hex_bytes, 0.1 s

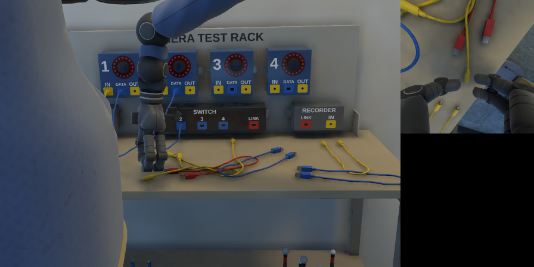R -152 458 1155, -10 99 -8, 38 -3 -92, 23, tips 0 -24 159, 15 22 160, -15 22 160. Camera 1294, -1 30 95, 100 3 0

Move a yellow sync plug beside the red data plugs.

80F7FC819800800800D87800800800800800800800800800
